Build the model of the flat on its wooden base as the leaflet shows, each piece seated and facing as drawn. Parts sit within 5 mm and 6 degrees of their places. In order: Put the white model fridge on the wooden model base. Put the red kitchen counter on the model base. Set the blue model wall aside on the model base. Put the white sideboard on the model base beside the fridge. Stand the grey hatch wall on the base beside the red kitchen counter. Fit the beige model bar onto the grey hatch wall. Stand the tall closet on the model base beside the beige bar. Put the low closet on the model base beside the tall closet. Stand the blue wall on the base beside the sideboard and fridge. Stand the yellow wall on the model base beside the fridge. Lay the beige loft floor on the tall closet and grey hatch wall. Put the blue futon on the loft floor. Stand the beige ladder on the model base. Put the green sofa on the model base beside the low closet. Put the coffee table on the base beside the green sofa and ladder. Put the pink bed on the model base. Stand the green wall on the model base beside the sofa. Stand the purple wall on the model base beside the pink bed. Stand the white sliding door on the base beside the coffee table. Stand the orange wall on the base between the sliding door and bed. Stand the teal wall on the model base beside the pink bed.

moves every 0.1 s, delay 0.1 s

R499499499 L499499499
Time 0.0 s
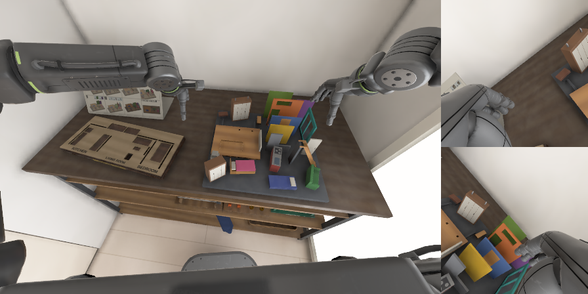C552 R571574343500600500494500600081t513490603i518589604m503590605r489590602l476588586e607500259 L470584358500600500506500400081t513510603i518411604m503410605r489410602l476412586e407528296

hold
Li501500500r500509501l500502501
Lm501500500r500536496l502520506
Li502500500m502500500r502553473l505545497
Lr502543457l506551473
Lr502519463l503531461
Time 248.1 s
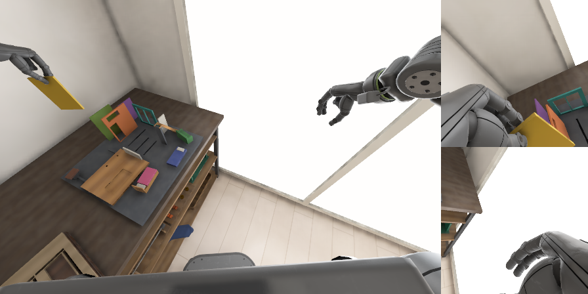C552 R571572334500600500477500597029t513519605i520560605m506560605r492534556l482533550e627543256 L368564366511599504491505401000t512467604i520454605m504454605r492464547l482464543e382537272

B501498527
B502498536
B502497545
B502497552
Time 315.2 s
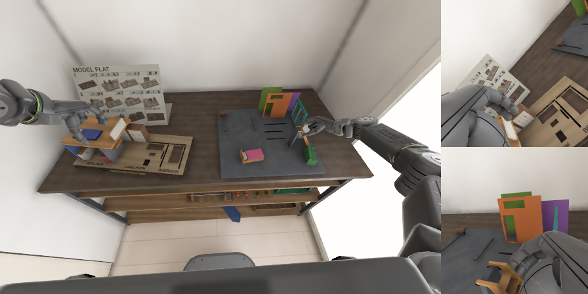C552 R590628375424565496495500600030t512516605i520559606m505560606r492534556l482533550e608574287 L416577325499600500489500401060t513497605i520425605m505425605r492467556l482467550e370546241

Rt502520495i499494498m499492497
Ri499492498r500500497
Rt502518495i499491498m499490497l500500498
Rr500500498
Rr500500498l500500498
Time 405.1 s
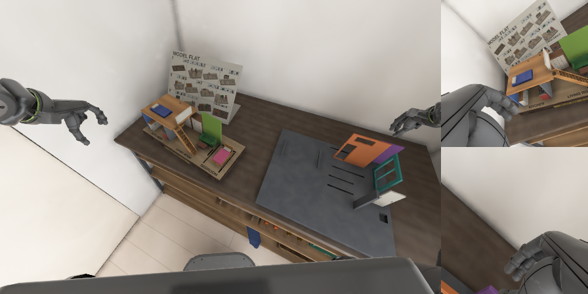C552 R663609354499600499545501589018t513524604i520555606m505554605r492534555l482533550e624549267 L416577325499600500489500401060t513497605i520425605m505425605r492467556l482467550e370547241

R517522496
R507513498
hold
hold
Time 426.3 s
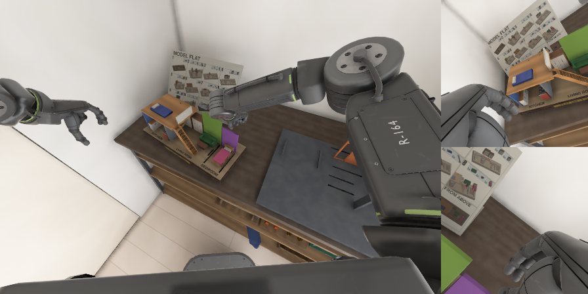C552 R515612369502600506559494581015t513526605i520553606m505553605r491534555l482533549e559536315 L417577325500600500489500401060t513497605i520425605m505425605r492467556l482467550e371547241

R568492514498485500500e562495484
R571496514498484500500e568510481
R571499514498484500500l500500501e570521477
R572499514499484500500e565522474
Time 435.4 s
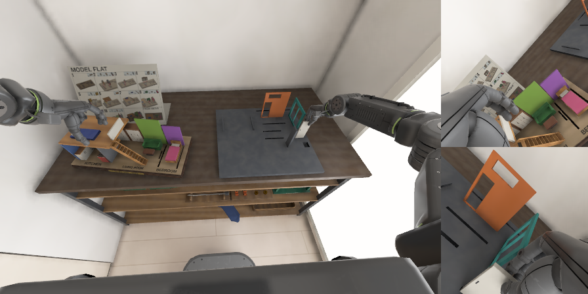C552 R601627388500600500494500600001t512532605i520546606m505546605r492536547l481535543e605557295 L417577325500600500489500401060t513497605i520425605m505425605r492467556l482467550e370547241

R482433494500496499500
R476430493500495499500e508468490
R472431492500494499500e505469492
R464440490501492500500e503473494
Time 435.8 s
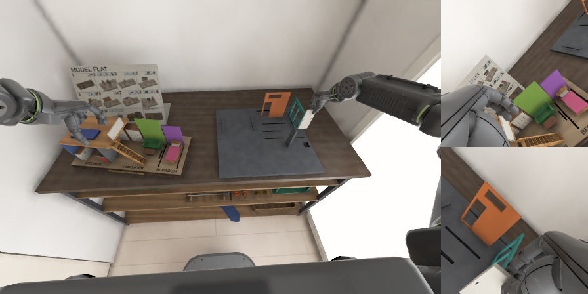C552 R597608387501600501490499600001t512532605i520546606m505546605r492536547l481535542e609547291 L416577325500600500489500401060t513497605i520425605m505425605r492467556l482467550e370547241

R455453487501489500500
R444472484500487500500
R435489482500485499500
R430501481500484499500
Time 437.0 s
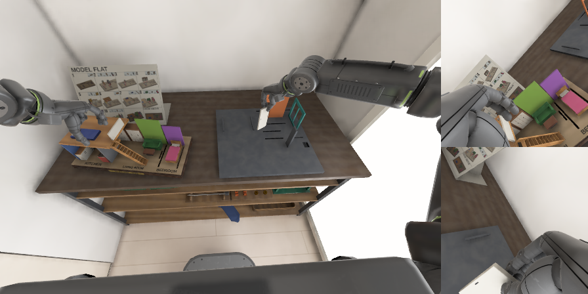C552 R540597373504600505448498586001t512532605i520546606m505547605r492536547l481535542e602538298 L417577325500600500489500401060t513497605i520425605m505425605r492467556l482467550e371547241

R428513480501484500500e464502525
R429513480501484500500e461504525
R429513480501483500500e458504524
R429513480501483500500
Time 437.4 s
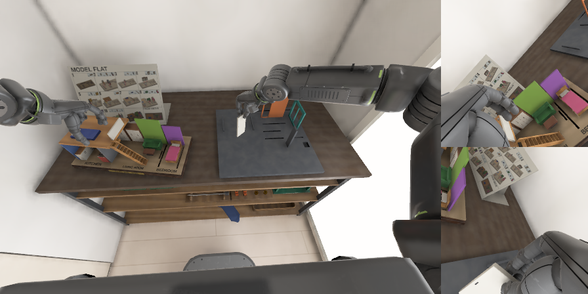C552 R518601367503600506434498575001t512532605i520546606m505547605r492536547l481535542e591538305 L417577325500600500489500401060t513497605i520425605m505425605r492467556l482467550e371547241

R429513480502483500500t502513495i498491496m500493496
R429512481502484501500
R429513480502484501500e450511517
R429513481502484501500e446511515
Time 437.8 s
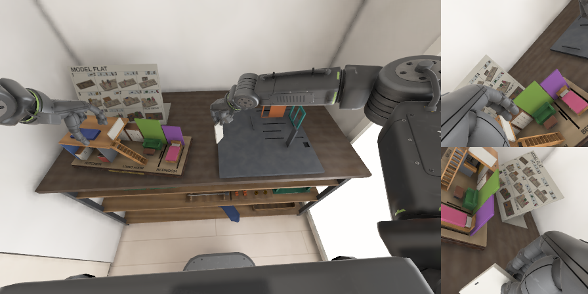C552 R496605362503600508422497562001t512532605i519545605m505546605r492536547l481535542e578540312 L417577325500600500489500401060t513497605i520425605m505425605r492467556l482467550e371547241

R429513480502483500500e444512512
R430512481502484500500e442514509
R433512481502484500500e445516505
R441510484502486501500e451516502
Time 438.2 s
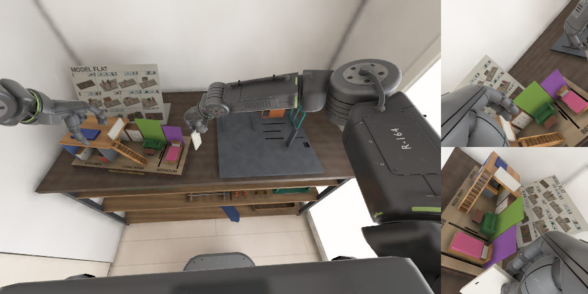C552 R474610356501600510412497548001t512532605i519545605m505546605r492536547l481535542e561544316 L417577325500600500489500401060t513497605i520425605m505425605r492467556l482467550e371547241

R452508486501489501500e458514500
R469505491501493501500
hold
hold
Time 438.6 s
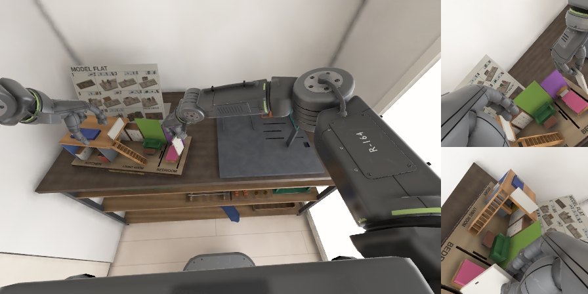C552 R457613352500599511407496536001t512532605i519545605m505546605r492536547l481535542e547548317 L417577325500600500489500401060t513497605i520425605m505425605r492467556l482467550e371547241

hold
hold
hold
hold
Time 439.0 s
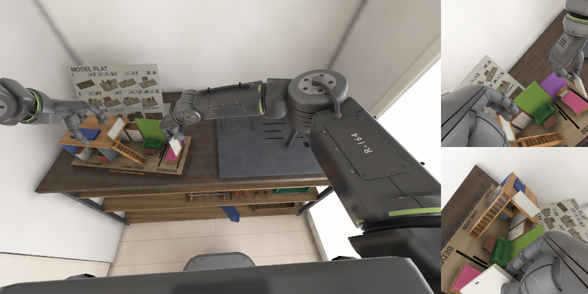C552 R455613352499599511406496534001t512532605i519545605m505546605r492536547l481535542e546548317 L417577325500600500489500401060t513497605i520425605m505425605r492467556l482467550e371547241

hold
hold
R502499499
hold
R502499499
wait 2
B502498504
B509493518
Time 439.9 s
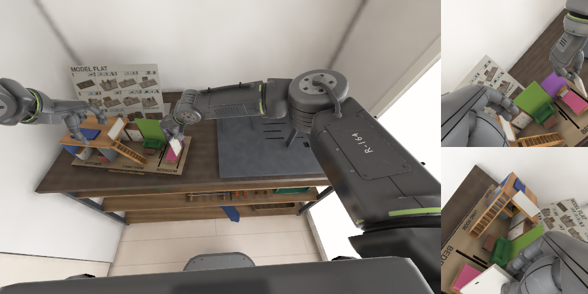C552 R456613352499599511406496534001t512532605i519545605m505546605r492536547l481535542e546548317 L417577325500600500489500401060t513497605i520425605m505425605r492467556l482467550e371547241

B519486536
B528480552
B533477560
Rt503515495i499493497m499494497 B533477561
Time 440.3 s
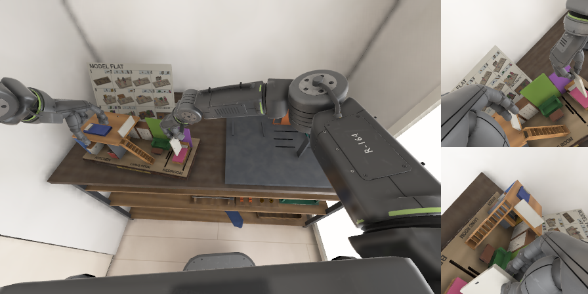C552 R456613352499599511406495535001t512532605i519545605m505546605r492536547l481535542e547549315 L417577326500600500489500401060t513497605i520425605m505425605r492467556l482467550e371547244

B528480554
B521485540
B511493521
hold
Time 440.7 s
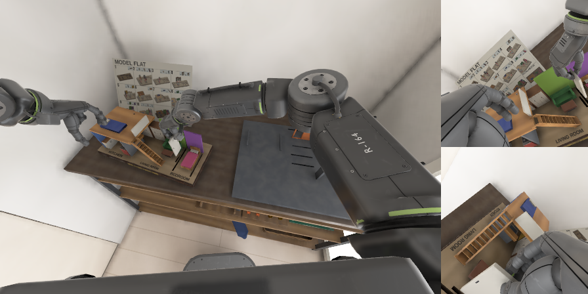C552 R455613351499599511406496535001t513532605i520546605m505546605r492536547l481535542e546548314 L417577324500600500489500401060t513497605i520425605m505425605r492467556l482467550e370547240

hold
hold
hold
hold
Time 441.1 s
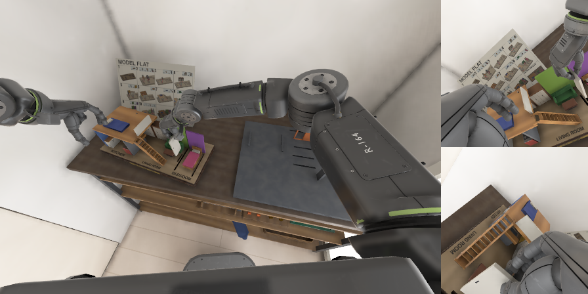C552 R456613352499599511406496534001t513532605i520546605m505546605r492536547l481535542e546548317 L417577325500600500489500401060t513497605i520425605m505425605r492467556l482467550e371547241

hold
hold
hold
R498505498499503498500
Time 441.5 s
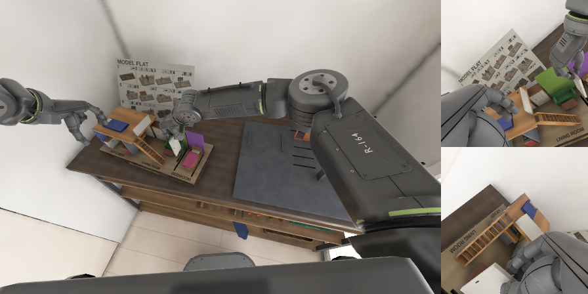C552 R456613352499599511406495535001t513532605i520546605m505546605r492536547l481535542e546548316 L417577325500600500489500401060t513497605i520425605m505425605r492467556l482467550e371547241

R496513498498505497500
R496523499498505497500
R498528499
R500523498
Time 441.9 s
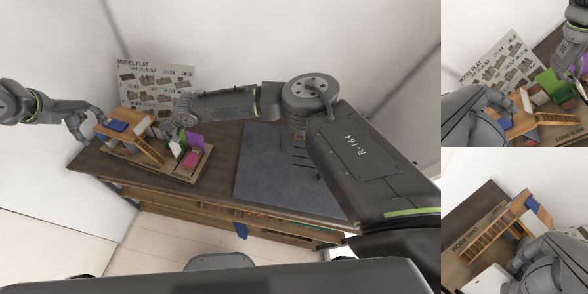C552 R455617352502600509408499538001t513532605i520546605m505546605r492536547l481535542e543550316 L417577325500600500489500401060t513497605i520425605m505425605r492467556l482467550e371547241

hold
hold
hold
hold
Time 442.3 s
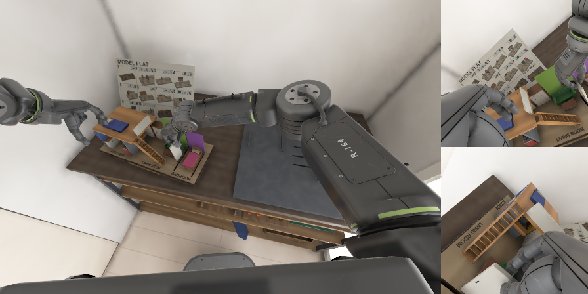C552 R455622351503600509408499539001t513532605i520546605m505546605r492536547l481535542e542553316 L417577325500600500489500401060t513497605i520425605m505425605r492467556l482467550e371547241

Rt501514495i498492497
R500499500
R498501503500499499500
R496503506499498498500
R496504505
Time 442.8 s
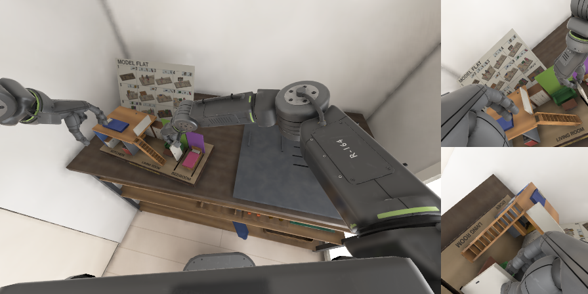C552 R454623352503600509408500539001t512532605i519546606m505546605r492536547l481535542e541554316 L417577325500600500489500401060t513497605i520425605m505425605r492467556l482467550e371547241

hold
hold
hold
hold
hold
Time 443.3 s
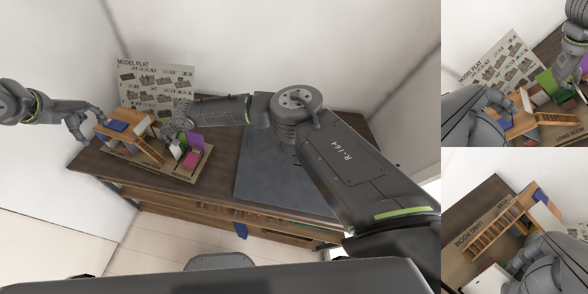C552 R453624353505600508407501537001t512532605i519546606m505546605r492536547l481535542e539556315 L417577325500600500489500401060t513497605i520425605m505425605r492467556l482467550e371547241

hold
R501499499500500501500
R501501499e502506499
R502503498e501511500
R502504498e502513499
R501504498e500513499
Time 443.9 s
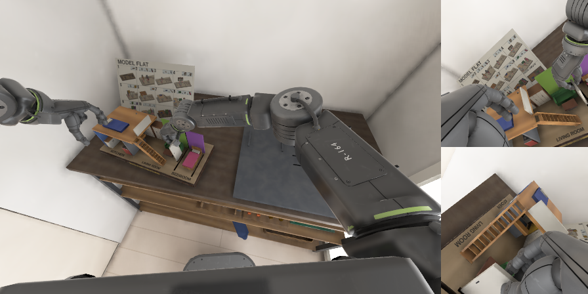C552 R453624353504600508407501537001t512532605i519546606m505546605r492536547l481535542e539557315 L417577325500600500489500401060t513497605i520425605m505425605r492467556l482467550e371547241

R501503498499500501500
R501502499498500501500
R503505503494500503500
R505507508491500504500
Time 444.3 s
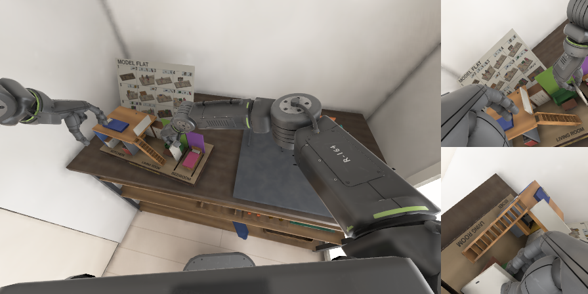C552 R453626353503600507407501537001t512532605i519546606m505546605r492536547l481535542e540560315 L417577325500600500489500401060t513497605i520425605m505425605r492467556l482467550e371547241

R505509508491500504500
R504508505
R502506502
hold
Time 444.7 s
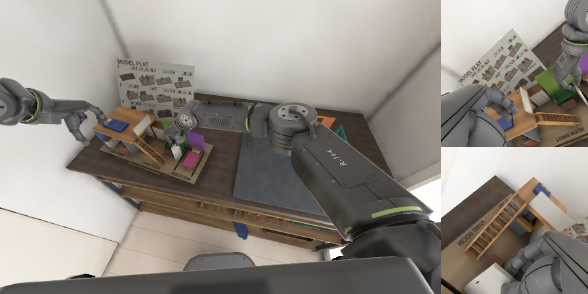C552 R454628355500600498407501537001t512532605i519546606m505546605r492536547l481535542e540565314 L417577325500600500489500401060t513497605i520425605m505425605r492467556l482467550e371547241

hold
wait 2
Rt501507498i499496499m500497499
Rt500499500i500500501m500499500
Ri500501500m500501500
